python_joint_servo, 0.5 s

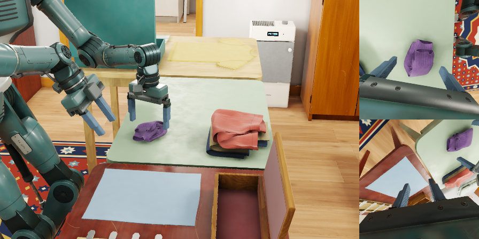R joints 83 53 -111 132 -143 66 -69, 407 -160 878, 50 11 -86, 23 94 25, 49. L joints 35 5 -41 81 27 -105 111, 470 59 788, 0 0 -100, -94 34 0, 110. Torso joints 404. Base. Camera 778 -1211 1414, -15 89 -43, 99 16 0
right.servo_j([1.457, 0.921, -1.938, 2.302, -2.491, 1.150, -1.201])
right.gripper.move(0.049)
left.servo_j([0.619, 0.093, -0.714, 1.415, 0.476, -1.833, 1.935])
left.gripper.move(0.110)
torso.move(0.404)
base.move(0.000, 0.000, 0.000)

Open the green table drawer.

left.servo_j([0.589, 0.084, -0.726, 1.340, 0.448, -1.742, 1.923])
